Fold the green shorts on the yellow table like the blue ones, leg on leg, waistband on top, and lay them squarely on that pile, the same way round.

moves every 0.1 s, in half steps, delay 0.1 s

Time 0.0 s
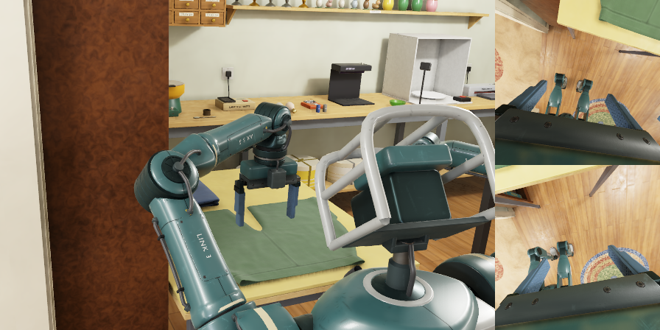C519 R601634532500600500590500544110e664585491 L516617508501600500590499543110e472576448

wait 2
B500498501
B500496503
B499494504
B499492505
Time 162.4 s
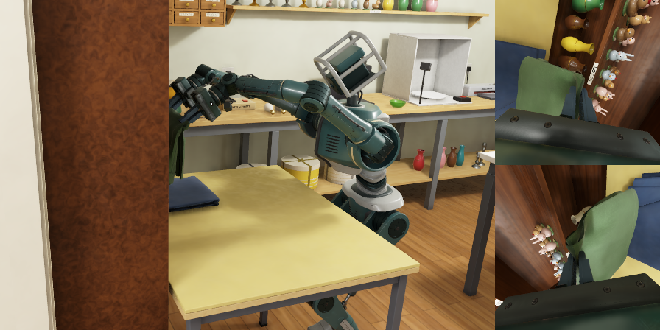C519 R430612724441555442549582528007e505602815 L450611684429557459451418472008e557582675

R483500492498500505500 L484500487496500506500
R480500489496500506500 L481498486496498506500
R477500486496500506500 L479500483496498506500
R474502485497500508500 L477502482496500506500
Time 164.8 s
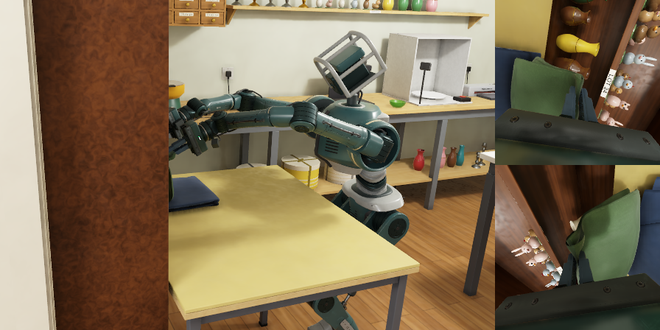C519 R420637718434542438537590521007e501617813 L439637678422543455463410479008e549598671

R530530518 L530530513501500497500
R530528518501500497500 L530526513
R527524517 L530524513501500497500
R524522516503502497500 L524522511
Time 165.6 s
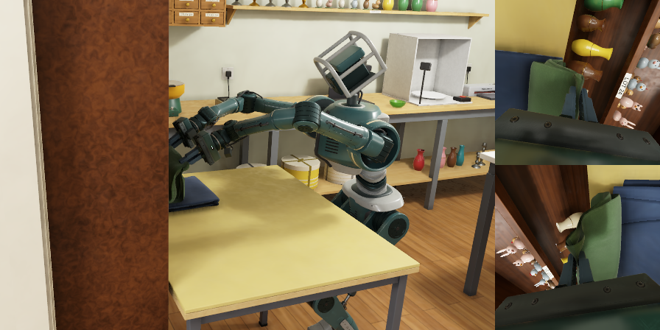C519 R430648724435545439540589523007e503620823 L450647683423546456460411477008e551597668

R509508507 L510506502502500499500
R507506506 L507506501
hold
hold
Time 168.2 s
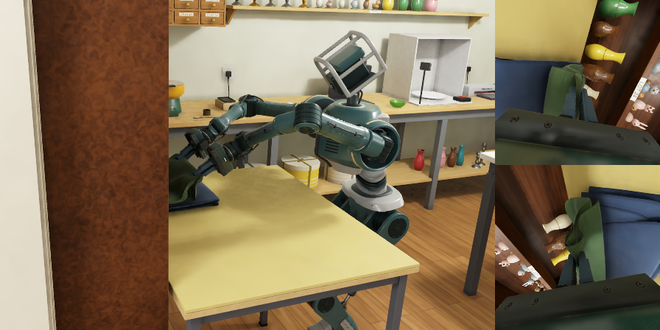C519 R442660728437548439543587524007e505626831 L462659688425549457457413476008e552598666

R520526511502500499500 L523526507501498497500
R520526511501500497500 L521526508
R520526511503500497500 L521526508501500497500
R518526512 L521526508501500497500
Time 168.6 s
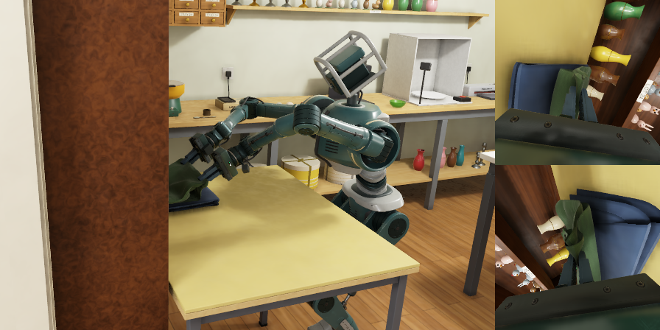C519 R446665730437549439544586525007e507629834 L466665690425550457456414475008e551599666

R518524512 L518524507
R517522510502500499500 L518524507501498497500
R517522510 L518522507
R515520509501500497500e505500511 L518522507501500497500
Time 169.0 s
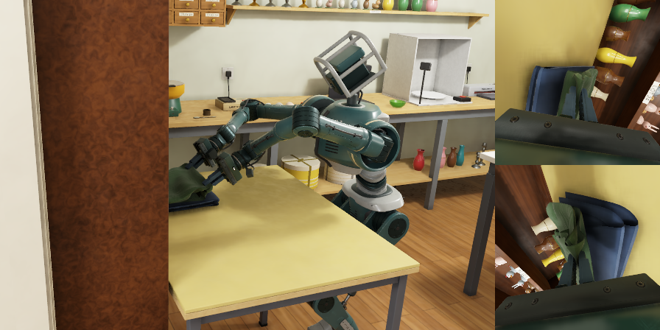C519 R450670732438550440545586526007e508632836 L470669692426552457455414474008e551601666

R512518508 L513520505
R509514507 L511516504
R507510506502500499500 L508510503
R504506505 L505506502
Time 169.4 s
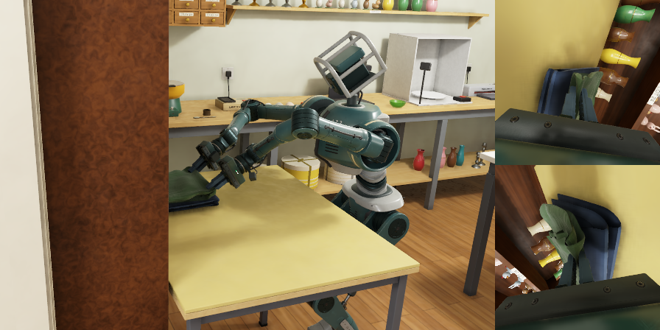C519 R453674734439551440545585526007e509633838 L473673693426552457455415474008e550602666

L502504499
hold
hold
R499502503 L502502499
R499504503 L502504499
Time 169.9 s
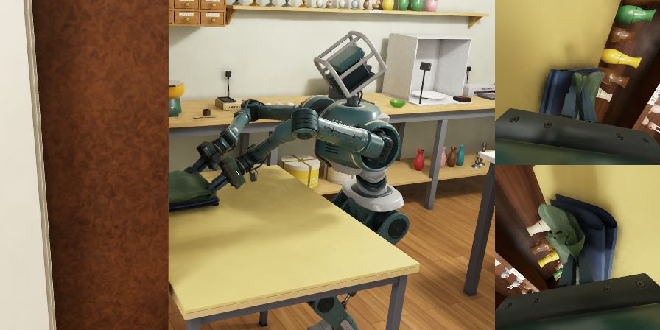C519 R453674734439552440546585527007e509633838 L473673693426552457455415474008e550603666

R501508502 L503508501
R501508502 L504510500
R502506504 L504508498
R501504502500502500509 L502506499501500497510
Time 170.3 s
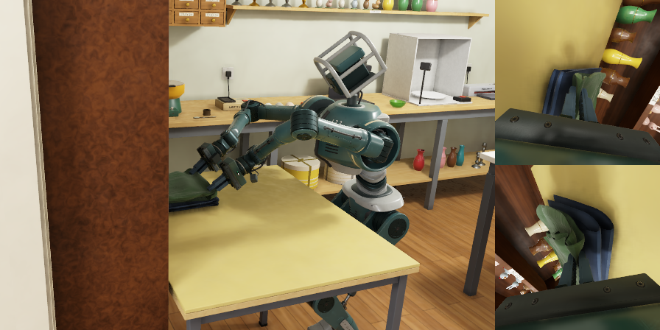C519 R454676734439552440546585527007e509634838 L474675694426552457455415474008e550603666

R498500501 L499502498501500497508
R495494498500500500511 L497496497500500500509
R494490496 L495492498
R497492497500500500508 L495492498500500500515
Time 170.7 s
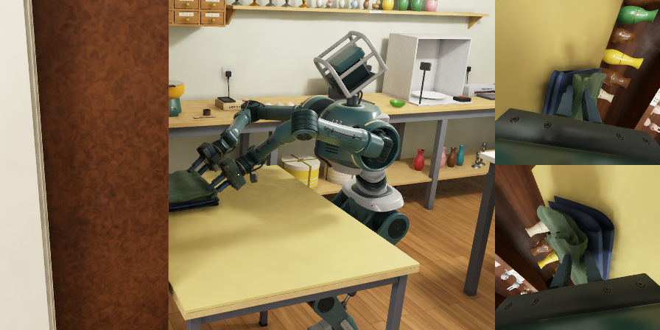C519 R453675734439552440546585526024e509634838 L473675693426553458454415474022e550603666

R497492497 L495494498
R497492497500500500508 L497492499500500500508
R496492495 L497492499
R497494497 L495492498
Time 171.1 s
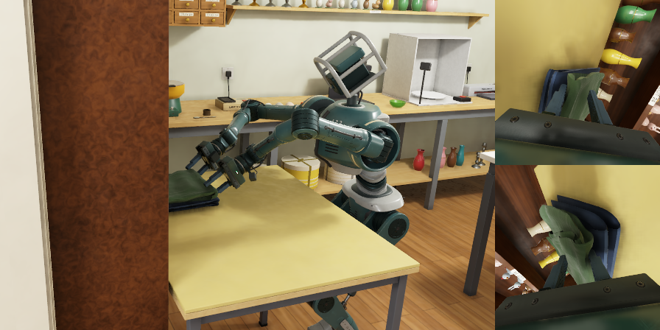C519 R452674734438552440546585526040e509633838 L473673693427553458454415474040e550603665

R497496499
R500498500
L503500501
R503500501 L503500503
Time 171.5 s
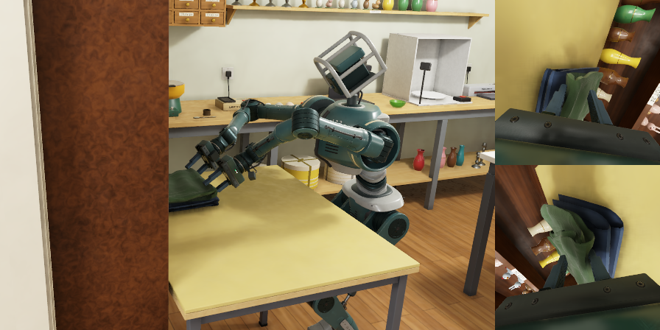C519 R452673733439552440546585526040e508632837 L472672693427553458454415474040e550602665

R505500502 L506500504
R508500503 L507500506
R511500506 L509500505e501490506
R512502508 L511500506e499492507
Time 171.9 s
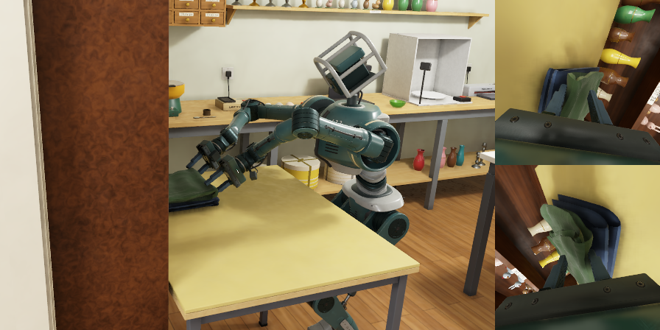C519 R453673734438552440546585526040e509632838 L473672693426553458454415474040e550602665

R513502510 L515500509
R517500508 L517502510
R520500511 L520500511
R521498513 L523498512
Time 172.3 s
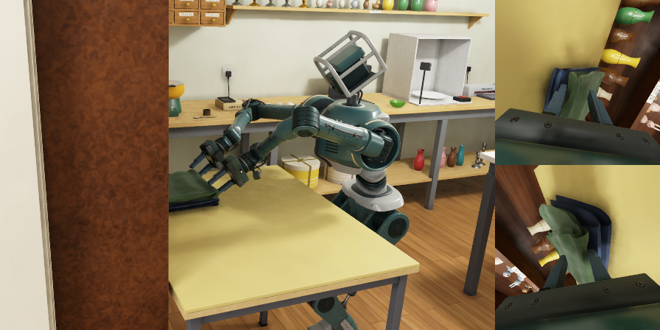C519 R457673736438552440546585526040e510633840 L477672695426553458454415474040e550601666

R522498515 L523498514
R525494513 L525496513
R524492516 L525492513
R522488516500500500503 L524488511500498500503
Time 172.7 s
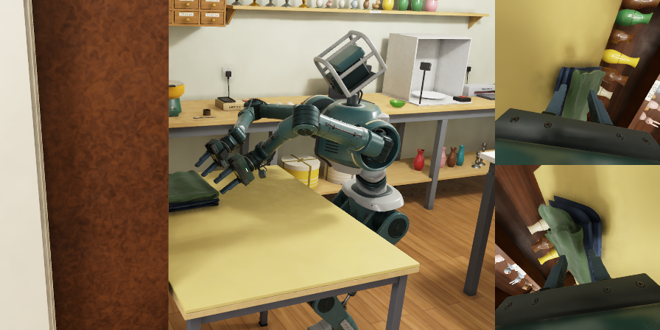C519 R462672739438552440546585526040e512633844 L482672698426553458454415474040e551599667

R520484515501500497500 L522484510501498497500
R518480512502500495508 L519480509502500495505
R517476510506500493500 L518476507506500493500
R515472509507498491507 L515472504507500491507
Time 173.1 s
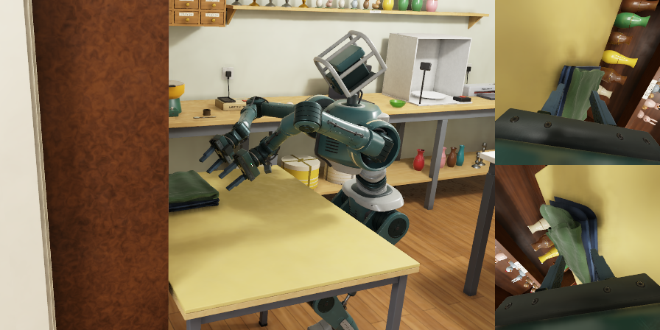C519 R466669742440554441548584527049e514631848 L486668700428555458452416473048e552597666

R510466509506498489500e502464504 L512466503506500489500e513488490
R507462506506500489506 L510462502506500489506e522470490
R502458505507500491500 L506460499506500489500
R502456504506500489506 L504456498506500489506
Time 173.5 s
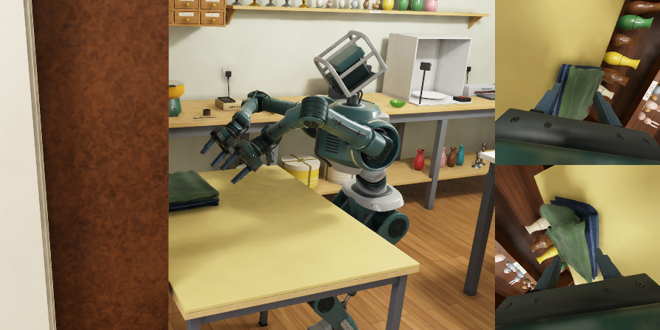C519 R468661743444561444554578531062e515624848 L489661701432562461446422469062e556592663

R499454503506500489500 L501454497507500491500
R498454501506500489506 L501452497507500491506
R496452502507500491500 L498452496506500489500
R494452501507500491508 L498452495506500489508
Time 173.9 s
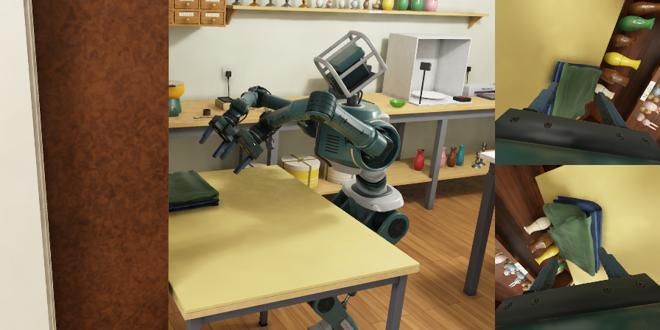C519 R468651744449568446560572534074e514619847 L489651700437569464440428465074e561587661

R493450499506500489500 L495452493507500491500
R493452499506500489507 L494452492507500491507
R490452498507500491500 L492452492506500489500
R488454497507500491508e492472477 L492452492504500489508
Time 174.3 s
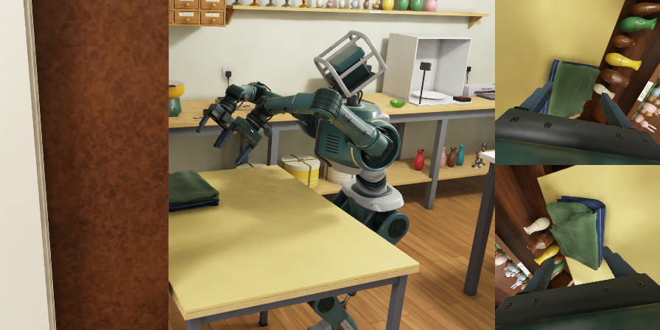C519 R466641744455574450565565538089e513614843 L488640699443575468435434462089e564584658

R488454497505500491500e494470476 L492454491505498491500
R488454498505500491505 L492456491505498491505
R490458498505500491500 L492460492505500491500
R489464496505500491504 L491464495505500491504
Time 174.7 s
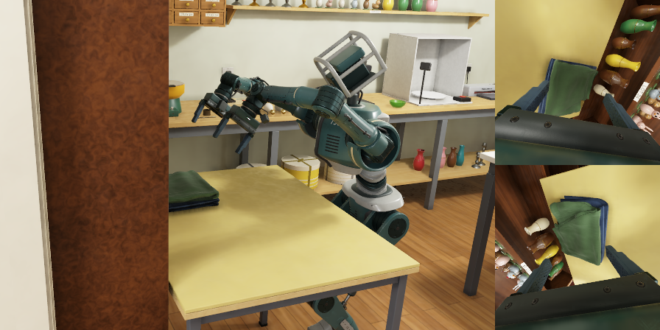C519 R464631744460579453570559541102e511608838 L487631697449581470430441460102e566582658

R490470498504500494500 L492470492504500494500
R492474497502500495503 L493474494502500495503
R495478498503500497500 L496478495503500497500
R495482498503500497500 L497482497503500497500
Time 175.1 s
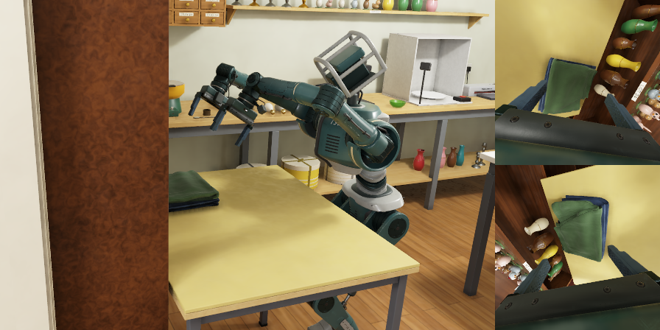C519 R462625743464582455572555542109e510605834 L485624696453584472427445458109e566582659

R496488500 L497488497
R497492499 L497492499
hold
L499498498
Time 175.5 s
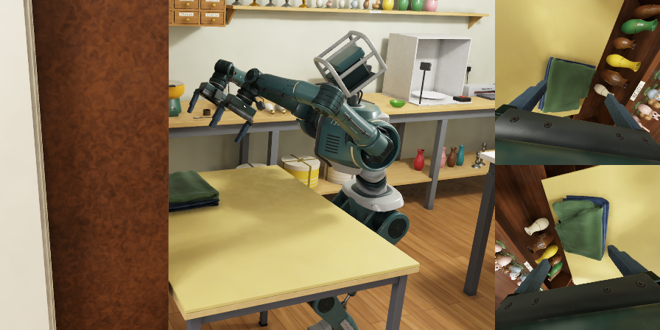C519 R461623743465583456573553543109e510603832 L485622696454585473427447458109e566581660

hold
hold
hold
hold
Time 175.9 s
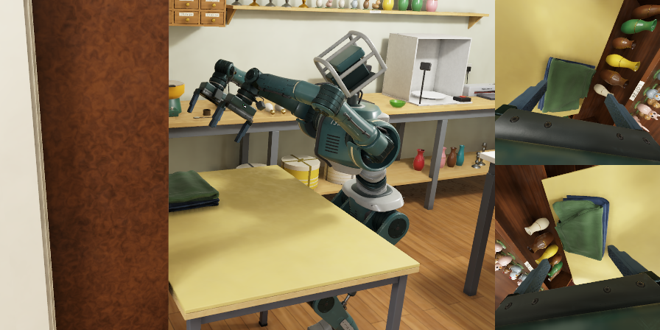C519 R461623743465583456573553542109e510603832 L485622695454585473427447458109e566581660

hold
hold
hold
hold
